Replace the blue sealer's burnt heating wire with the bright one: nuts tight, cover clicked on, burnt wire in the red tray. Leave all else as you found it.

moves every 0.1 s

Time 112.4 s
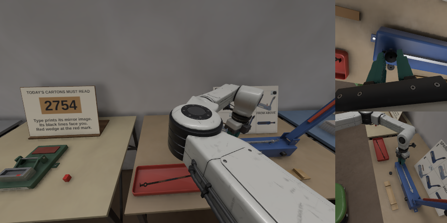C533 R576608344500600500591500541025e512543291

R500500500500549500500e500498500
R500500500500557500500
R500500500500555500500
R500499500500535500500
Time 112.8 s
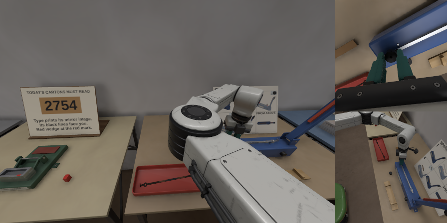C533 R576608344500600500594500467025e512544291

hold
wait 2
R500499500500500500510
R500499500500500500509
hold
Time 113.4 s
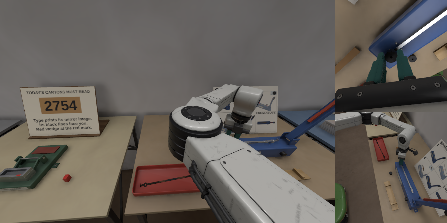C533 R576608344500600500590500457025e513544291

hold
hold
R500500499
R500500499500487500500e501496501
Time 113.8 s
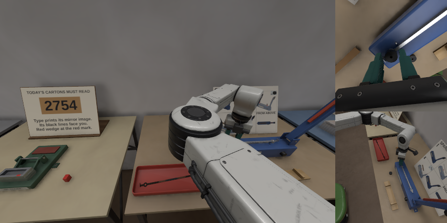C533 R576608344500600500590500457034e512544291

R500500500500464500500
R500499500500448500500
R500500499500443500500e500501500
R500500500500442500500
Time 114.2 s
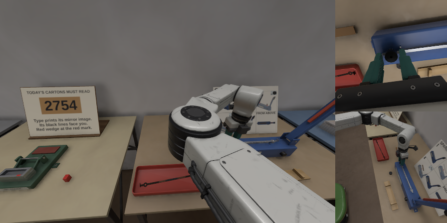C533 R576609344500600500598500521034e512544291

R500500500500441500500e500499500
R500500500500441500500
R500499500500442500500e501498501
R500500500500442500500
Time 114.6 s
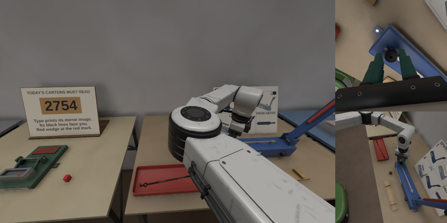C533 R576609344500600500548500588034e512544291

R500499500500441500500
R500499499500441500500e500499500
R500500500500442500500
R500499500500442500500e500498500
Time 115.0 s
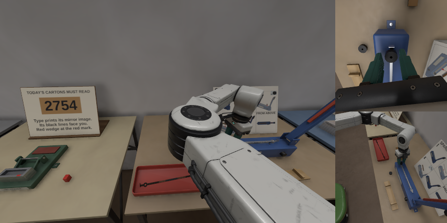C533 R576609344500600501465499594034e512544291

R500500499500441500500
R500499500500441500500
R500500500500442500500e499501499
R500500500500442500500
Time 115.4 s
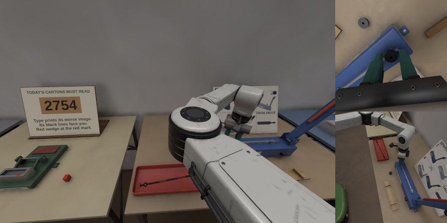C533 R576608344500600500406500534034e512544291

R500499500500442500500e500498500
R500500500500441499500
R500499500500441499500
R500500500500442500500e499501499
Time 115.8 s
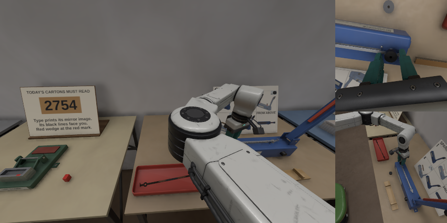C533 R576608344500600500413500451034e512545291

R500500499500442500500
R501500499500441500500e499500499
R500500500500441500500
R500499500500442500500e500500500
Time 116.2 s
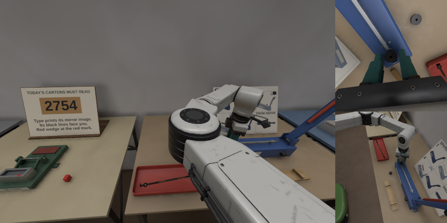C533 R576609344500600500481500402034e513546291

R500500500500442500500
R500499500500454500500
R500500500500477500500
hold
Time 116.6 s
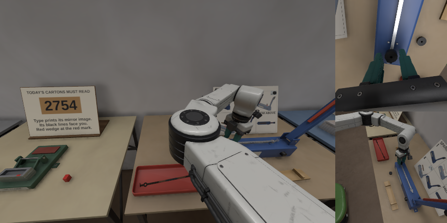C533 R576608344500600500542500409034e513546291

hold
hold
R500499499500500500466
hold
hold
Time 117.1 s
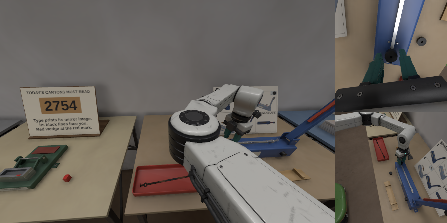C533 R576608344500600500543500409031e512546291

hold
hold
hold
R501500500500513500500e500497500
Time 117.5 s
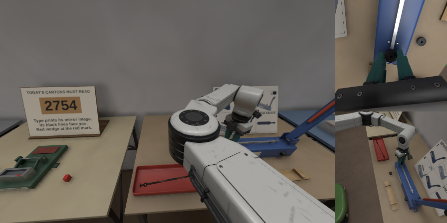C533 R576608344500600500541500409026e512546291

R501500500500536500500
R501500500500552500500e500498500
R500500500500558500500
R500500500500559500500e498497499
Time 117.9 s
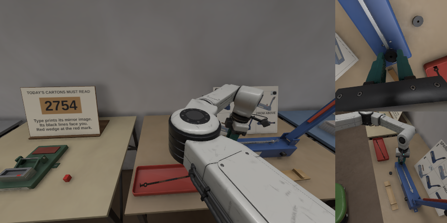C533 R576609344500600500467500405026e513546291

R500500499500559500500
R501500499500558500500e500499500
R501500499500558500500
R500499499499550500500e500498500
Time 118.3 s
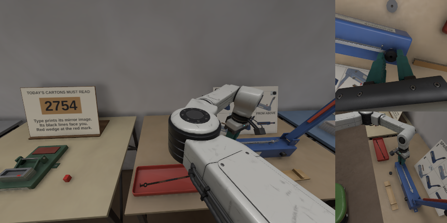C533 R576609344500600501408500461026e512545291

R500499499499535500500
R500499499500524500500
R500499499500520500500
R500499499500519500500
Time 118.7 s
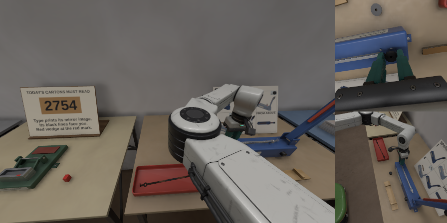C533 R576608344500600501400500497026e512545291

R500499499499519500500e500496500
R500499499499519500500
R500499499500519501500
R499499499500519501500
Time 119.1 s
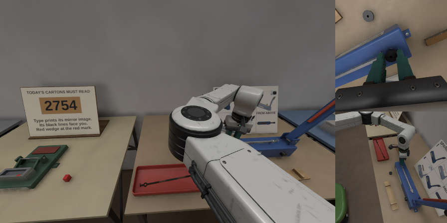C533 R576608344500600501403500526026e513544291

R499499499500520500500
R499499499500519500500
R499499499500519500500
R499499499499519501500
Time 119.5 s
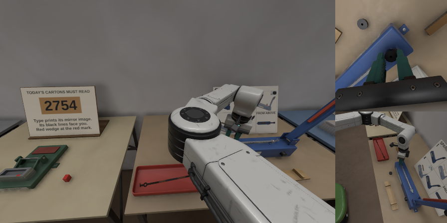C533 R576608344500600501415500552026e512545291

R499499499499519501500e502498501
R499499499500519500500
R499499499500519500500
R499499499500519501500
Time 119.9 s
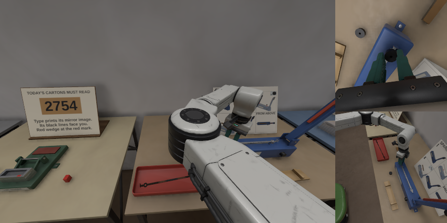C533 R576609344500600500433500574026e512545291

R499499499500519501500e501497501
R499499499500528501500
R499499499500543501500e501497501
R499499499500554501500
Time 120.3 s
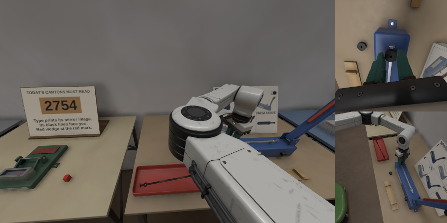C533 R576608344500600500478500597026e513544291

R499499499500558500500e498498499
R499499499500558500500
R499499500500558501500e499498499
R499499500500559501500
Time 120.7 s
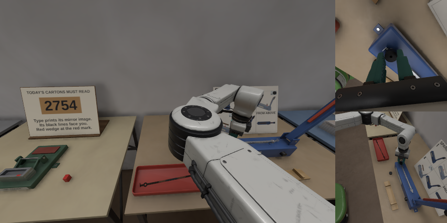C533 R576609344500600500559500581026e513544291

R499499500500559500500e501497501
R499499500500558500500
R499499500500558500500
R499499500501559500500e501498501
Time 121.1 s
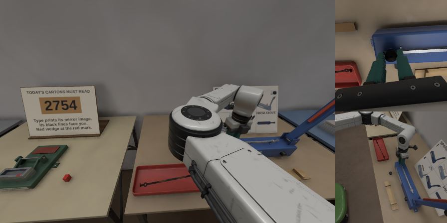C533 R576609344500600500600500508026e513544291

R499499501501559500500
R500499501500546500500
R500499501500523500500
hold
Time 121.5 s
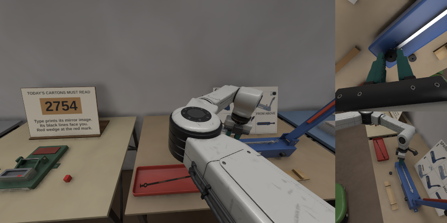C533 R576610344500600500590500456026e513545291

hold
R500499501501499500510
R500499501501499500509
hold
R500499500
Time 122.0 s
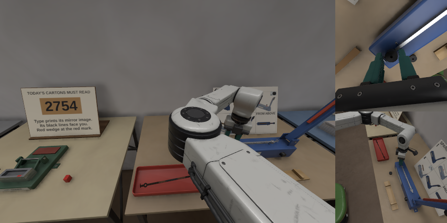C533 R576609344500600500590500456035e512545291

R500499499500496500500
R500500499500477500500e501498501
R501500500500457500500
R501500500500447500500e500499500
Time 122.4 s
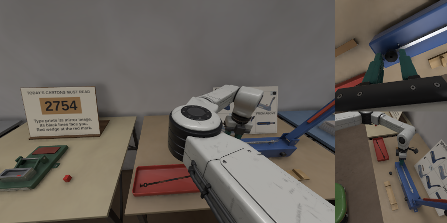C533 R576609344500600500599500487035e512544291

R500500500500445500500
R500499500500444500500e500499500
R500499499500444500500
R500500499500444500500
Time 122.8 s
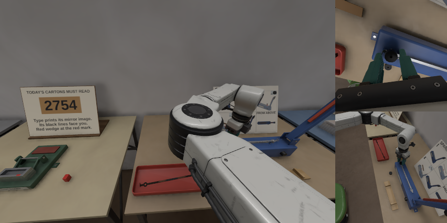C533 R576608344500600500577500564035e513543291

R500501500500444500500e499501499
R500500500500445500500
R500499500500445500500e500498500
R500500500500444500500
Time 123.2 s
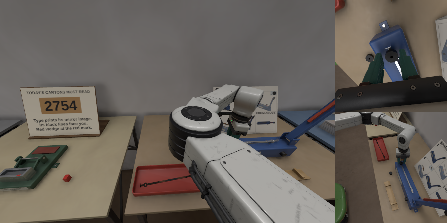C533 R576609344500600500507500600035e513544291

R500499500500444500500
R500500500500445500500e500499500
R500499500500445500500
R500499500500444500500
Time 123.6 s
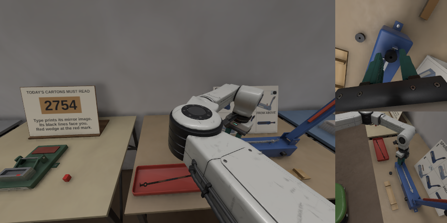C533 R576608344500600500432500573035e513543291

R500500499500444500500e500500500
R500500500500444500500
R500499500500445500500
R500500500500445500500e500502500
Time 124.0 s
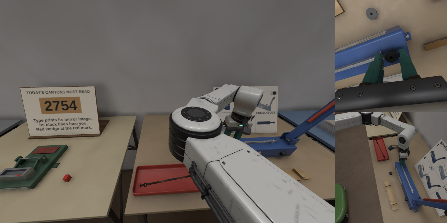C533 R576609344500600500400500500035e513545291

R500499500501444500500
R501500499500444500500e500498500
R500500499500445499500
R500499500500445500500
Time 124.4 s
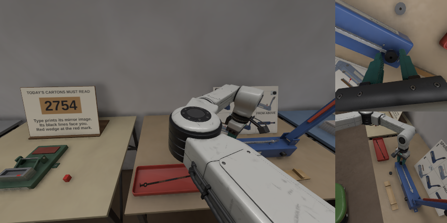C533 R576609344500600500432500427035e512545291

R500499500500448500500e500500500
R501500500500467500500
hold
R500500500500498500500
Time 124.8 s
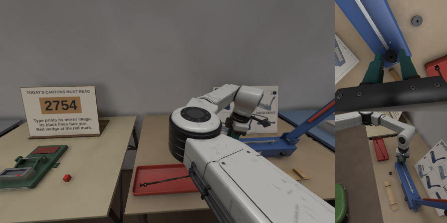C533 R576608344500600500475500403035e513545291

hold
hold
R500500500500500500465
hold
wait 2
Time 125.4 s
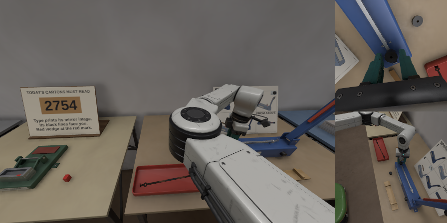C533 R576609344500600500476500403030e513545291

hold
hold
R500500499500504500500
R500500499500522500500
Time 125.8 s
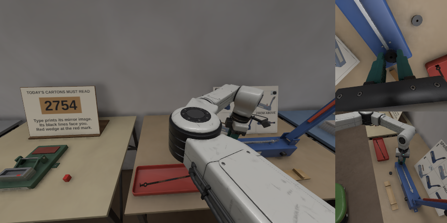C533 R576609344500600500470500405025e513545291

R500500499500541500500
R500500499500550500500e500500500
R500500499500552500500
R500500499500553500500e501497501
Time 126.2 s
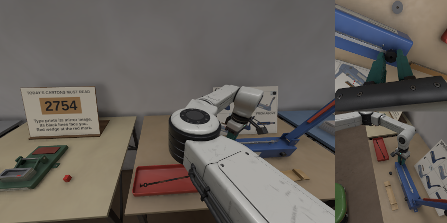C533 R576609344500600500414500449025e513546291

R500500499500553500500
R500500499500553500500
R500500499500550500500e501498501
R500500499500538500500
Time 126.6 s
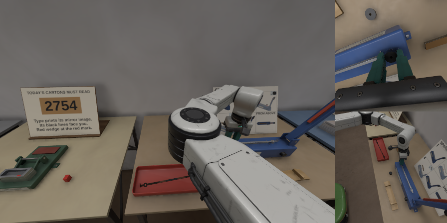C533 R576609344500600501402500520025e512545291

R500500499500525500500
R500500499500519500500
R500500499500518501500
R500500499500517501500
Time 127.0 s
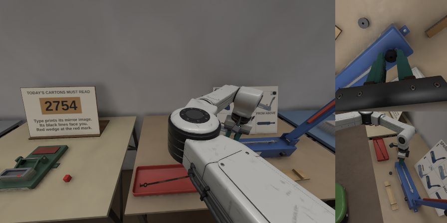C533 R576609344500600501412500547025e512545291

R500500499500519501500
R500500499500531501500e500497500
R500500499500545501500
R500500499500551501500e500497500
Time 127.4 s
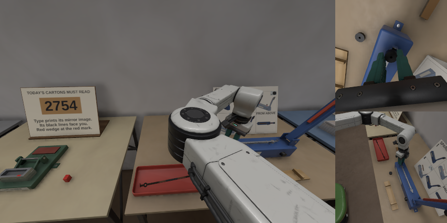C533 R576609344500600500447500585025e512545291

R500500499500549501500
R500500499500535500500
R500500499500519500500
R500500499500511500500
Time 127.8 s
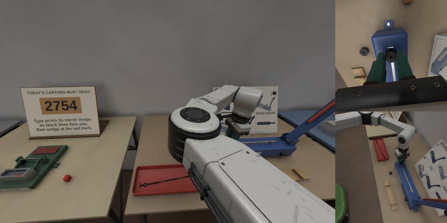C533 R576609344500600500489500599025e512545291

R500500499500509501500
R500500499500509501500
R500500499500510500500
R500500499500516500500e501497501
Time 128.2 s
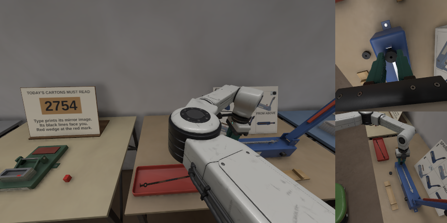C533 R576609344500600501504499600025e512545291

R500500499500523500500
R500500499500526500500
R500499499500527500500
R500499499500527500500
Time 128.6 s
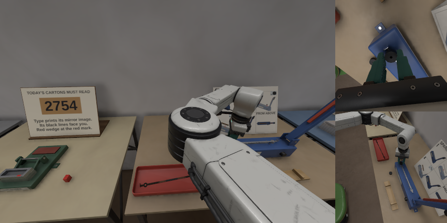C533 R576609344500600501541499591025e512545291

R500499499500526500500e501498501
R500499499500520500500
R500499499500514500500
R500499499500510500500
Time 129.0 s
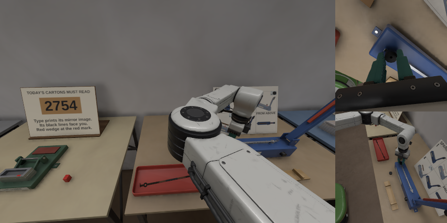C533 R576609344500600501564499577025e512544291

R500499499500509501500
R500499499499509501500
R500499499499510500500
R500500500500498500500
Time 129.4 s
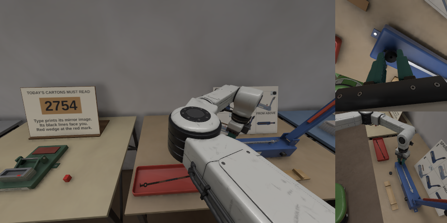C533 R576609344500600500572499569025e512544291

hold
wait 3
R500500500500499500517
hold
hold
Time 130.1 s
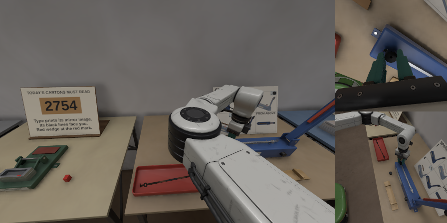C533 R576609344500600501568499573025e512545291

hold
hold
hold
R500497499
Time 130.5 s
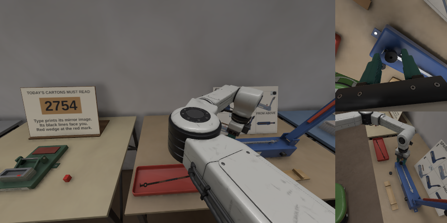C533 R576609344500600501568499573042e512545291

R501489497500496500500
R501482494500489500500
R503486488500476500500e495489498
R504493482500464500500
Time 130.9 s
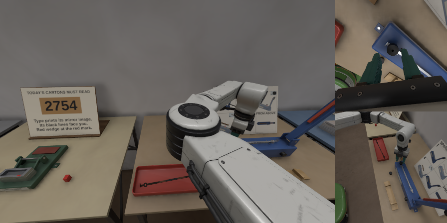C533 R576604341500600501554499584042e511541290

R505498479500459500500
R505499478500457500500
R505502478499457500500e496500498
R504503480499457500500
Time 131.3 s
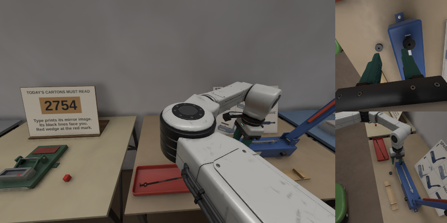C533 R579603332500600501495499600042e508541289

R504505481499456500500
R504507482500456500500e495505497
R504510483500457500500e497505498
R503513485500457500500e497507498
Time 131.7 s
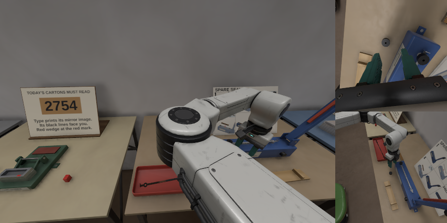C533 R580607325499600501436499577042e507543288

R503516486500457499500e498511498
R503515488500460499500
R502512491500468500500
R502509493500477500500
